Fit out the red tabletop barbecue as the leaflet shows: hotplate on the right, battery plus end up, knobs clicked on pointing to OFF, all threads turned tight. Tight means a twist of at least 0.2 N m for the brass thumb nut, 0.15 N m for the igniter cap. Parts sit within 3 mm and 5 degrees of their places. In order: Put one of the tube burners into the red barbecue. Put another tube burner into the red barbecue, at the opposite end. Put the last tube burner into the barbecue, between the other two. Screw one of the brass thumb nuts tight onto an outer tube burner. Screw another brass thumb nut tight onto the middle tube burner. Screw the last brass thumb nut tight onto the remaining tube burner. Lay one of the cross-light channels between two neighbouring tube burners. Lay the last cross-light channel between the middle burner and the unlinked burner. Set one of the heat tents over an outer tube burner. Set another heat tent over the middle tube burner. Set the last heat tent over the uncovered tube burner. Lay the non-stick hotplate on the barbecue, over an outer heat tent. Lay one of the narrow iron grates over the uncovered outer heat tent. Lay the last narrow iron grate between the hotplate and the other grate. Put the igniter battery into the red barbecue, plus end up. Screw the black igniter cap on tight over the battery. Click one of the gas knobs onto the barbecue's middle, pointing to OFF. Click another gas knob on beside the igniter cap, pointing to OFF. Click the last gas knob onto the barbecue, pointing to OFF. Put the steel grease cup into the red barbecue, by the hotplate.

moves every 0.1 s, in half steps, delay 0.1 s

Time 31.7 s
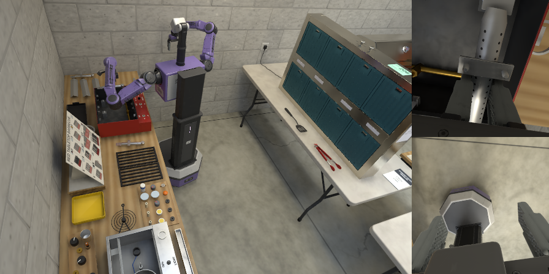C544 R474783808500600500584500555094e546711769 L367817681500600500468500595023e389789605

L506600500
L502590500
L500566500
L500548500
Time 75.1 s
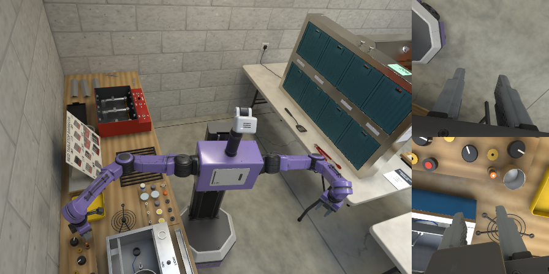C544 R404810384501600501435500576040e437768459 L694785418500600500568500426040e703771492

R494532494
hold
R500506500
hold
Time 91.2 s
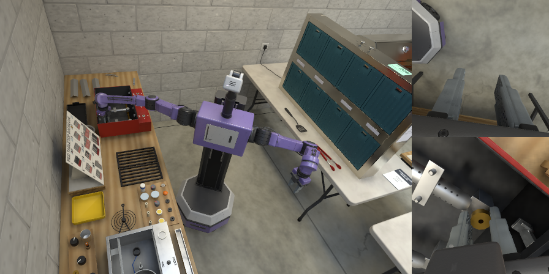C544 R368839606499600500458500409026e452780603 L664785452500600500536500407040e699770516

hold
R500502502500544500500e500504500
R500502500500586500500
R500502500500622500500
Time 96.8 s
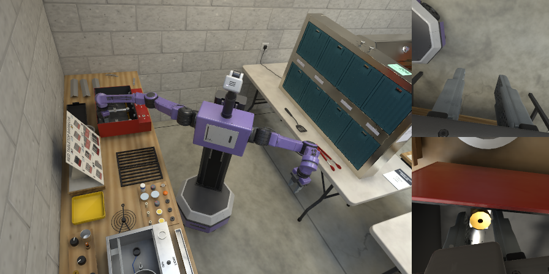C544 R368840606500600499434500575032e451776604 L664785452500600500536500407040e699770516

R500500500502366500500
R500500500500366500500
R500500502500366500500
R500500500500366500500e502516496
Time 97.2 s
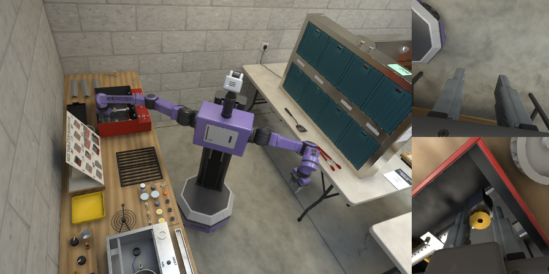C544 R367840606500600500400500504032e451778603 L664785452500600500536500407040e699771516

R500500500500366502500
R500500500500366502500
R500500500500368500500
R500500500500368500500e500510496
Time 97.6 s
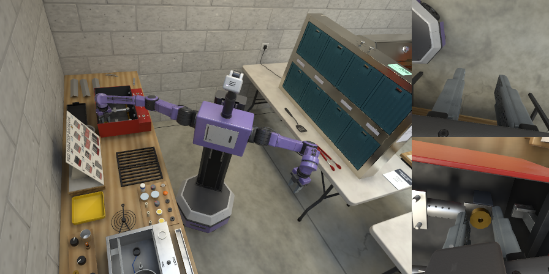C544 R367840606500600500428500431032e451780603 L664785452500600500536500407040e699770516

R500500500500366500500
R500500500500366502500
R500500500500390502500
R500500500500432500500
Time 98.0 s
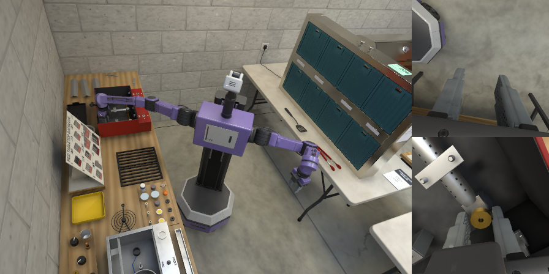C544 R368840606500600500500500400032e451781603 L664785452500600500536500407040e699771516

Re500506494
hold
hold
hold
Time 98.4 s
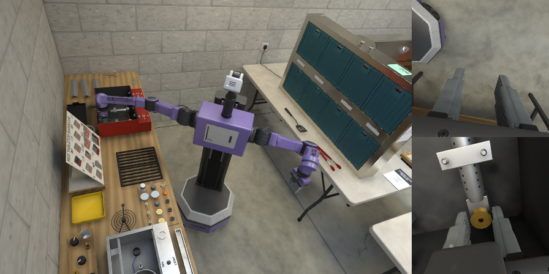C544 R367840606500600500529500404032e451782602 L664785452500600500536500407040e699770516

hold
R500498500500500500489
hold
R500500500
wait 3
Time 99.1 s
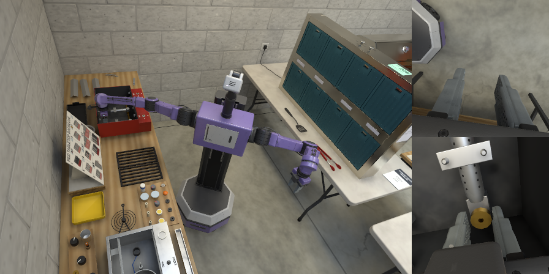C544 R368840606500600500529500404027e451782602 L664785452500600500536500407040e699770516

hold
hold
R500500500500526500500
R500500500500568500500
R500500500500610500500e500492504
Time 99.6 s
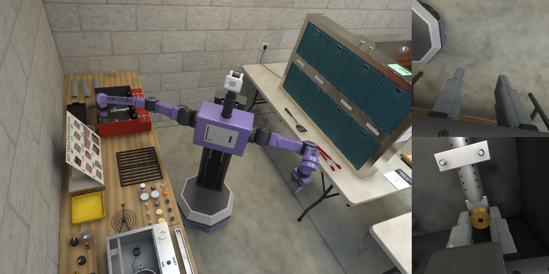C544 R368840606500600500522500403026e451782602 L664785452500600500536500407040e699770516

R500500500500630500500
R500500500500636500500e498496502
R500500500500636500500
R500500500500636500500
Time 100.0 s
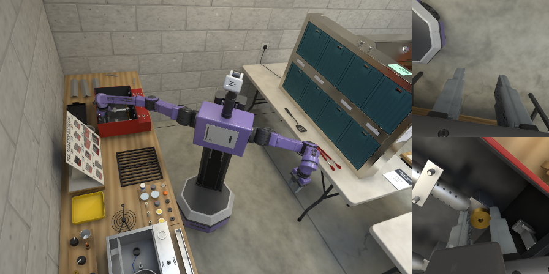C544 R368840606500600500449500414026e451781603 L664785452500600500536500407040e699770516

R500500500500638500500
R500500500500638498500e496490498
R500500500500638498500
R500500500500636500500
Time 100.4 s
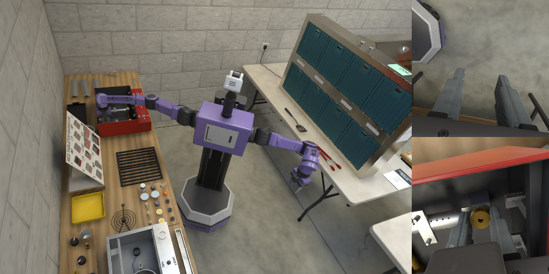C544 R368840606500600500402500479026e451778604 L664785452500600500536500407040e699770516

R500498500500636500500
R500498500500636500500e498488502
R498500500500638500500
R498498500500638500500
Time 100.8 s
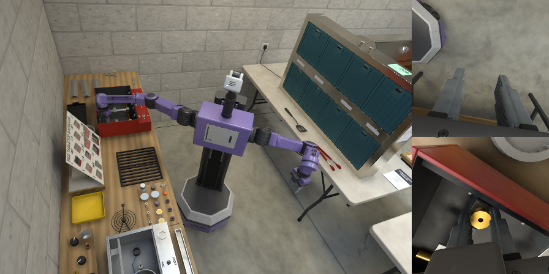C544 R368840606500600500418500557026e451776604 L664785452500600500536500407040e699770516

R498498500500638500500e496488498
R498498500500636500500
R498498500500636500500
R500498500500636500500
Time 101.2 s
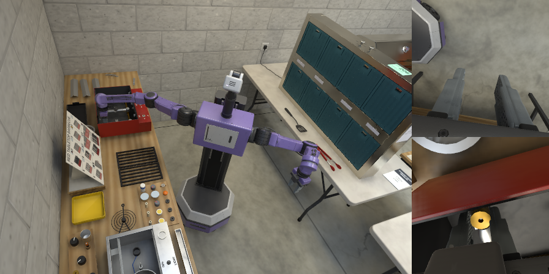C544 R368840606500600500486500599026e451774604 L664785452500600500536500407040e699770516

R500498500500638500500e502486500
R500500500500636500500
R500498500500636500500
R500498500500636500500
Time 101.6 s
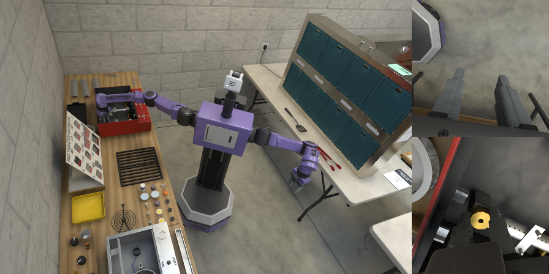C544 R368840606500600500563500578025e450772603 L664785452500600500536500407040e699771516

R500498500500638500500e502486500
R500498500500638500500
R500498500500638500500
R500498500500636500500
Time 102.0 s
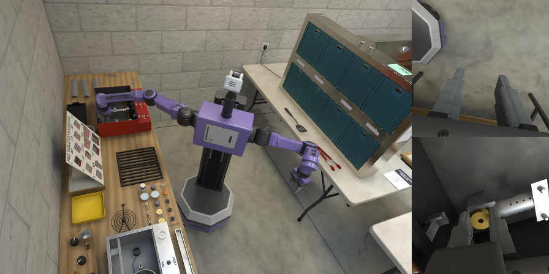C544 R368840606500600500600500507025e450769603 L664785452500600500536500407040e699771516

R500498500500636500500e496482496
R498498498500612500500
R498498498500570500500
hold
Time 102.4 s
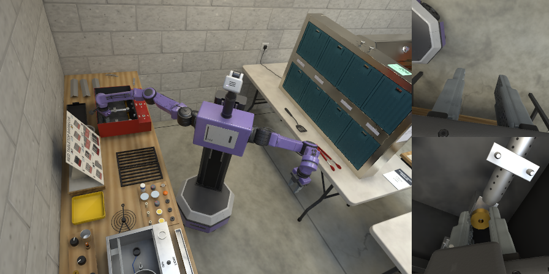C544 R368840606500600500578500437025e449766602 L664785452500600500536500407040e699771516

hold
hold
R498498500500500500510
R498498500500500500507
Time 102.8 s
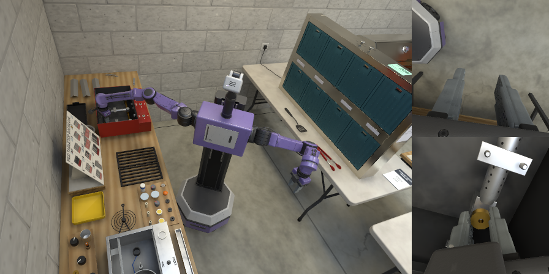C544 R368840606500600500573500432029e449765602 L664785452500600500536500407040e699771516

R500500500500492500500
R500500500500452500500
R500500500500408502500
R500500500500376502500e506520508
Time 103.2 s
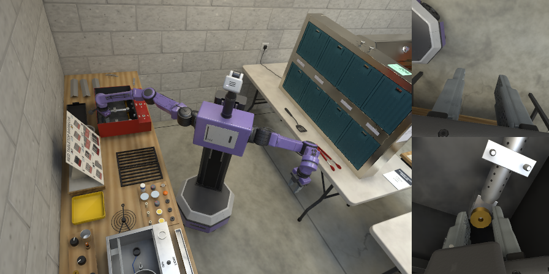C544 R367840606500600500582500443032e449765602 L664785452500600500536500407040e699771516

R502500502500366500500
R500500500500364500500
R500500502500364500500
R500500500500362500500e502520502
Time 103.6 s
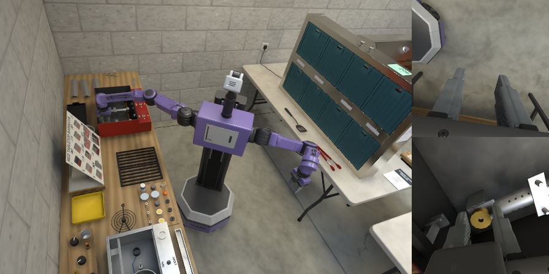C544 R367840606500600500598500518032e450768603 L664785452500600500536500407040e699770516

R500500500500362500500
R500500500500362500500
R500500500500364502500
R500500500500364502500e506518504
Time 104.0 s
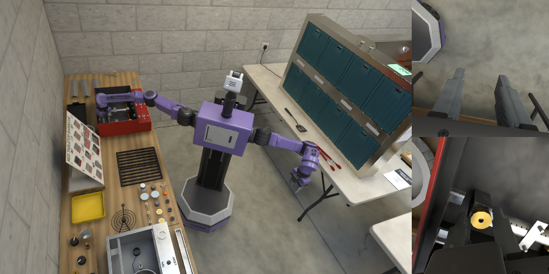C544 R367840606500600499553500585032e450771603 L664785452500600500536500407040e699770516

R500500500500364500500
R500500500502364500500
R500500500502364500500e502516498
R500500498500362502500
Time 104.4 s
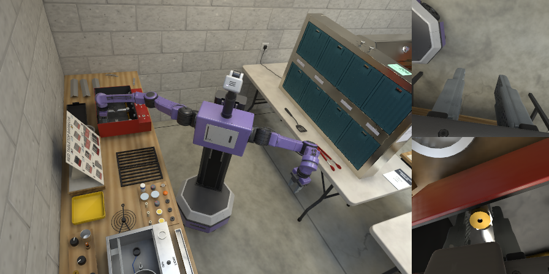C544 R367840606500600500475500597032e450774603 L664785452500600500536500407040e699770516

R500500500500362500500
R500500502500362500500e504514498
R500500500502364500500
R500500500500364500500
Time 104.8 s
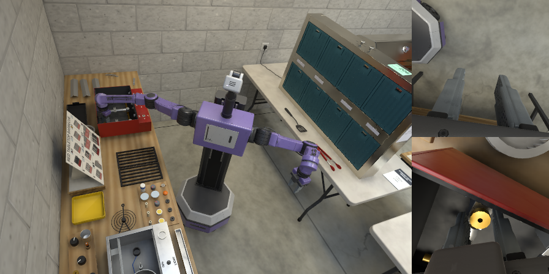C544 R367840606500600500412500547032e451776603 L664785452500600500536500407040e699770516

R500500500500364502500e502514500
R500500502500362500500
R500500500500362502500
R500500500500362500500e502512496
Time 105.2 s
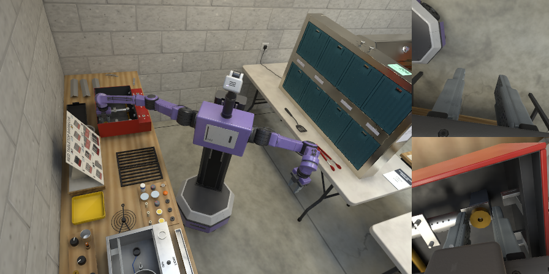C544 R368840606500600500406500467032e451779603 L664785452500600500536500407040e699770516

R500498500500364502500
R500498500500364500500
R500500500500364502500e500514498
R500500500500362500500
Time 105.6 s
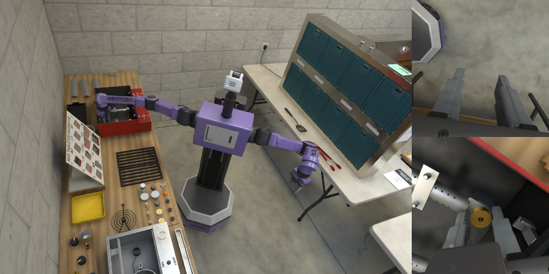C544 R368840606500600500460500408032e451780603 L664785452500600500536500407040e699770516

R500500500500370502500
R500500500502408500500
hold
hold
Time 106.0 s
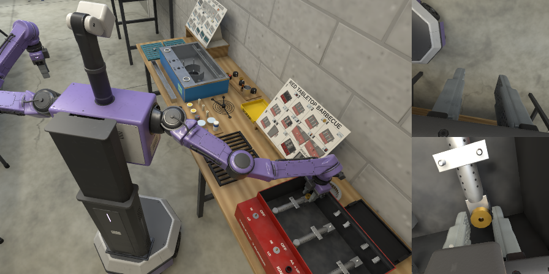C547 R623742396500600500463500593032e540684391 L314687520500600500455500589040e284672453

hold
hold
R500500500500500500489
hold
hold
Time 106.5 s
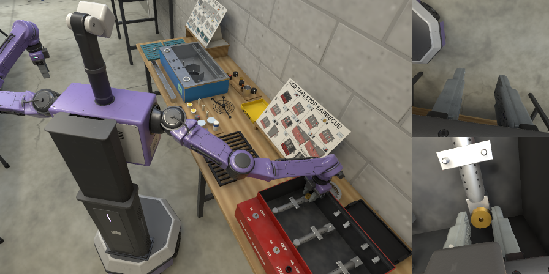C547 R623742396500600500461500592026e540684391 L314687520500600500455500589040e284672453

hold
R500500500500524500500
R500500500500568500500e496502500
R500500500500610500500
R500500500500632500500
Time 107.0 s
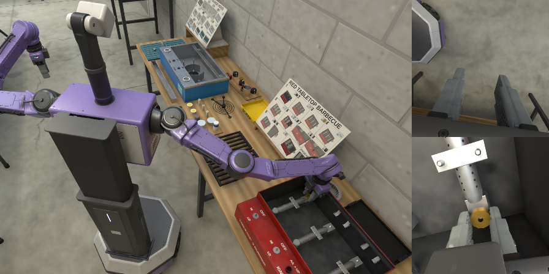C547 R623742396500600500474500597026e540684391 L314687520500600500455500589040e284672453

R500500500500636500500e502492498
R500500500500636500500
R500500500500636500500
R500500500500636500500e498490496
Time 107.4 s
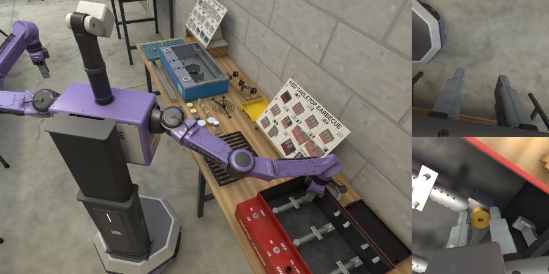C547 R623742396500600500551500586026e540683391 L314687520500600500455500589040e284672453

R500500500500638500500
R500500500500638500500
R500500500500638500500e500490498
R500500500500636500500
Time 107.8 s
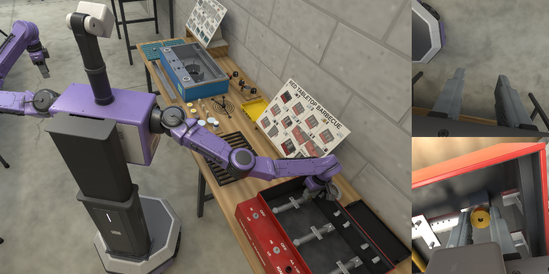C547 R623742396500600500598500521026e540680390 L314687520500600500455500589040e284673453

R500500500500636500500
R502500500500636500500
R502498500500638500500e500488500
R502498500500638500500
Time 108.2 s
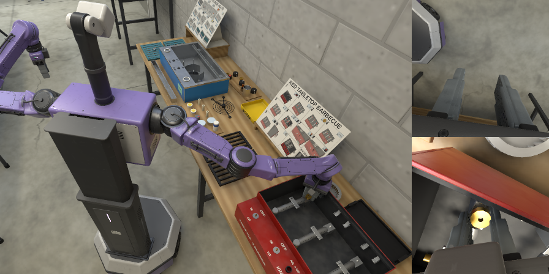C547 R623742396500600500582500443026e540678390 L314687520500600500455500589040e284672453

R502498500500638500500
R502498500500636500500
R502498500500636498500e500488498
R502498500500638498500
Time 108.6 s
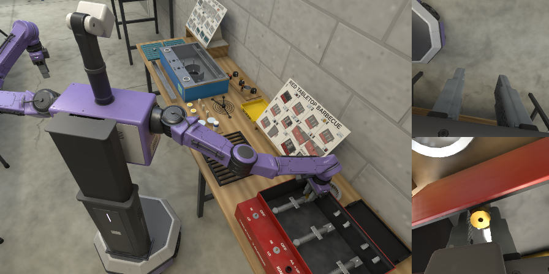C547 R623742396499600500514500401026e541675390 L314687520500600500455500589040e284672453

R502498500500638498500
R502498500500638500500
R500498500500636500500e504486502
R500500500500636500500
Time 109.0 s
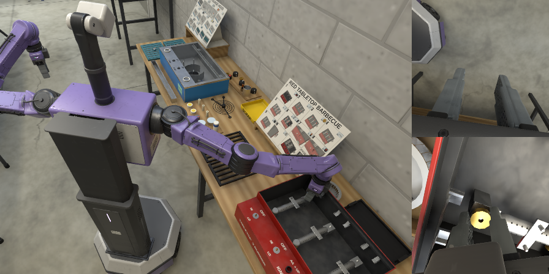C547 R623742396500600500437500422026e541673390 L314687520500600500455500589040e284672453

R500500500500636500500
R500500500500638500500
R500500500500638500500e503484504
R500500502500638500500
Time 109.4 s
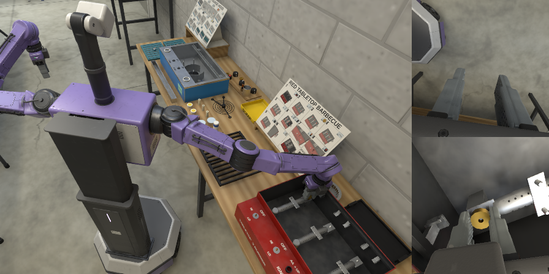C547 R623742395500600500400500493025e541670391 L314687520500600500455500589040e284672453

R502500502500612500500
R502498502500568500500
hold
hold
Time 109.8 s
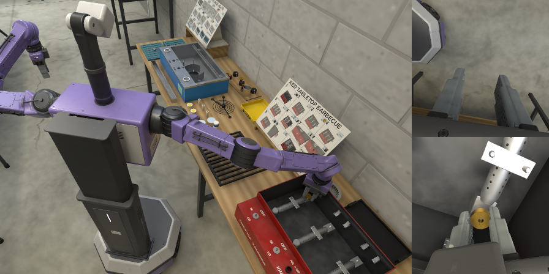C547 R623742395500600500419500558025e542667392 L314687520500600500455500589040e284672453

hold
hold
R502498500500500498510
R502498500500500498507
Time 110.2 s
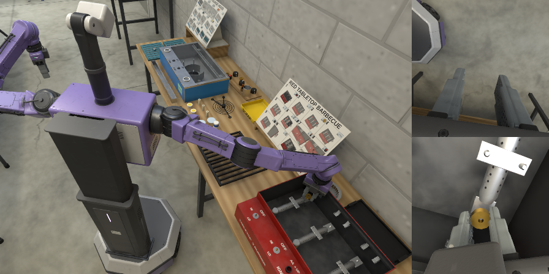C547 R623742395500600500420500560025e542667392 L314687520500600500455500589040e284672453

hold
R500500500
R500500500500474500500
R500500500500432500500e499512494
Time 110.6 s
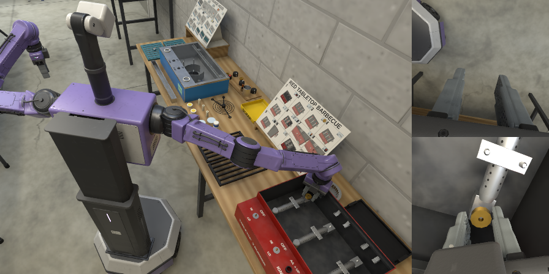C547 R623742396500600500420500560031e542667392 L314687520500600500455500589040e284672453

R500500500500390500500
R500500500500370500500
R500500500500364500500e497522496
R500500500500362500500
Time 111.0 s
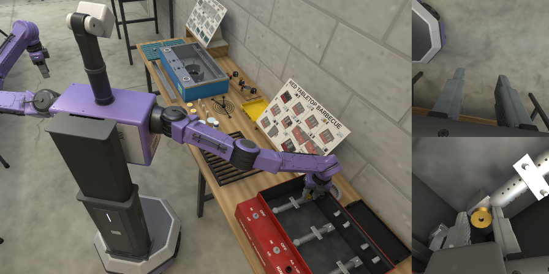C547 R623742396500600500400500503032e541669391 L314687520500600500455500589040e284673453

R500500500500362500500
R500500498500362500500
R500500500500364500500e498520500
R498500500500364500500
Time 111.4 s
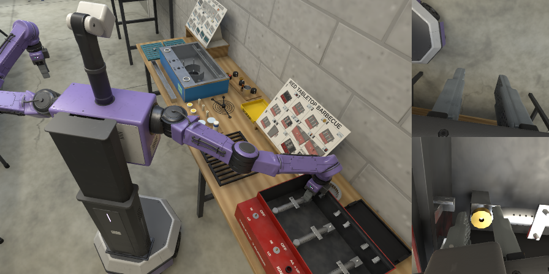C547 R623742396500600501430500428031e541672390 L314687520500600500455500589040e284673453

R498500500498364500500
R500500500498362500500
R500500500500362500500e500518502
R500500500500364500500
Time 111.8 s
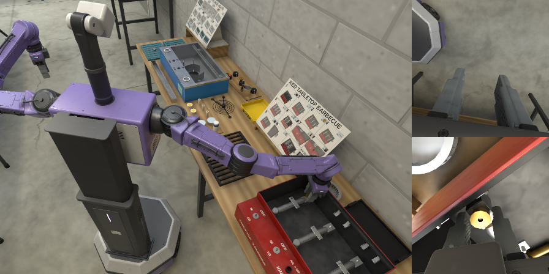C547 R623742396500600500505500400031e540675390 L314687520500600500455500589040e284672453

R500500500500364500500
R500500500500364500500e496516502
R500500500500362500500
R500500500500364500500
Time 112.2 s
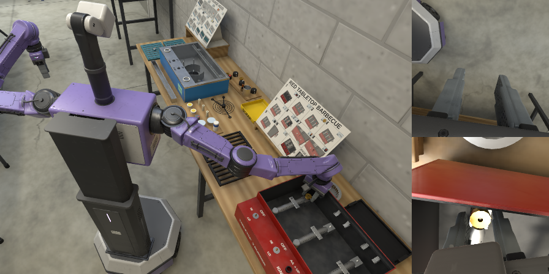C547 R623742396500600500577500436031e540678390 L314687520500600500455500589040e284672453

R500500500500364498500
R500500500500364498500e498516500
R500500500500362498500
R500500498498362500500
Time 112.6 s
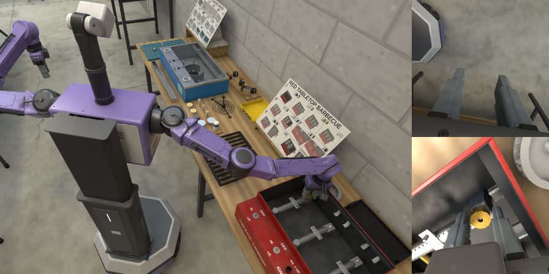C547 R623742396500600500599500512031e540680390 L314687520500600500455500589040e284672453

R500500500498362500500e502514504
R500500500500364500500
R500500500500364498500
R500500500500364498500
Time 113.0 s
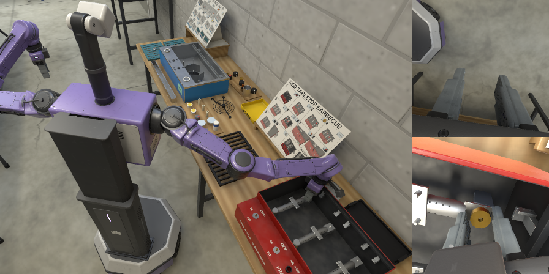C547 R623742396500600500558500581031e540682391 L314687520500600500455500589040e284672453

R500500500500362498500e496512500
R500500500500362500500
R500500500500388500500
R500500500500432500500
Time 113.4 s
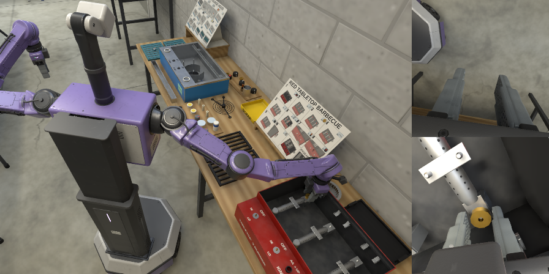C547 R623742396500600500480500598031e539684391 L314687520500600500455500589040e284672453

hold
R500500500500494500500
hold
hold
R500500500500500500489
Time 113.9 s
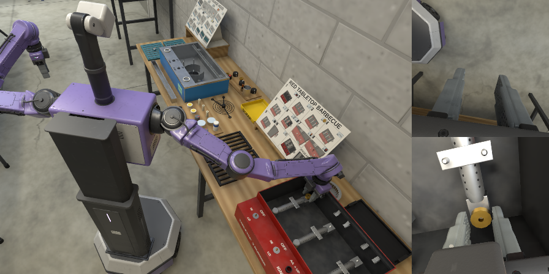C547 R623742396500600500461500592031e540684391 L314687520500600500455500589040e284672453

hold
hold
hold
R500498498500526500500
R500498498500568500500e500500500
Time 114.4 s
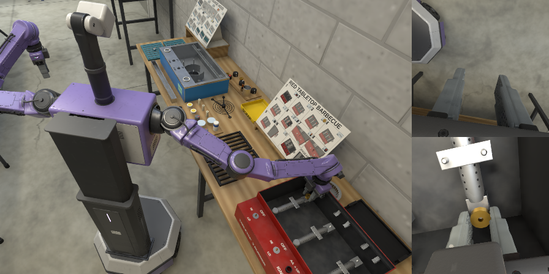C547 R623742396500600500461500592026e540684391 L314687520500600500455500589040e284672453

R500498500500610500500
R500498500500632500500
R500498500500638500500e498492496
R500498500500636500500
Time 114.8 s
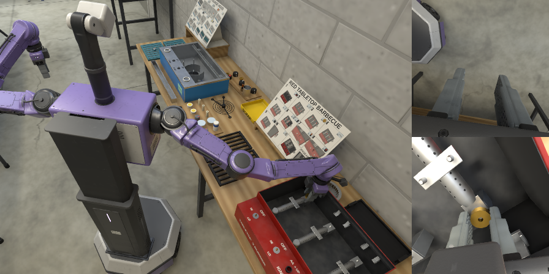C547 R623742396500600500512500599026e540683391 L314687520500600500455500589040e284672453

R500498500500636500500
R500498500500636500500e504490498
R500498500500638500500
R500498500500638500500
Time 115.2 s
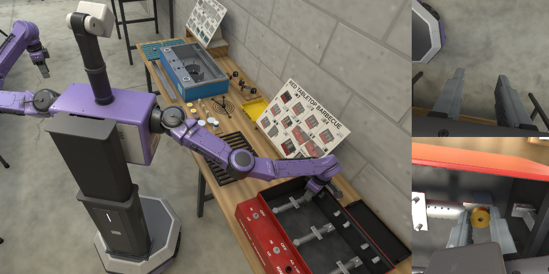C547 R623742396500600500581500559026e540682390 L314687520500600500455500589040e284672453

R500498500500638500500e502488498
R500498500500636500500
R500498500500636500500
R502500500502638500500e502486500
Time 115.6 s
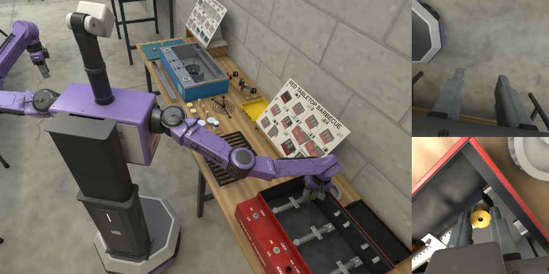C547 R623742395500600500598500481026e540680390 L314687520500600500455500589040e284672453

R502500500502638500500
R502500500502638500500
R502500500500636500500e502488500
R500500498500636500500
